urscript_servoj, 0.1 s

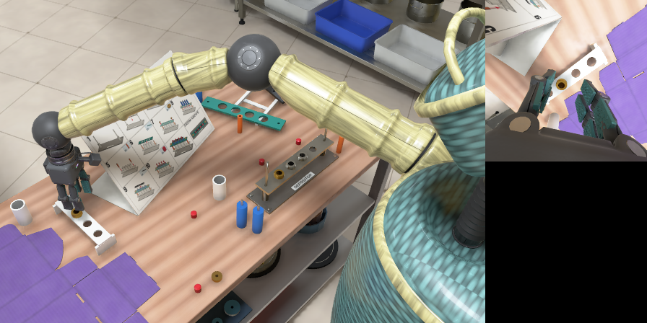R joints 106 -9 49 56 -49 -67 15, 873 216 130, -1 -1 -100, -58 81 0, 48. Torso joints 660. Base. Camera 20 527 1106, 46 -52 -72, -73 -68 2
servoj([1.8578, -0.1599, 0.8554, 0.9783, -0.8576, -1.1768, 0.2570])
rq_move(145)
set_torso([0.660])
set_base([0.000, 0.000, 0.0000])

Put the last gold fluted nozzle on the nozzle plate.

servoj([1.8004, -0.2000, 0.8343, 0.8777, -0.8579, -1.1728, 0.2442])
set_base([0.000, 0.000, 0.0001])
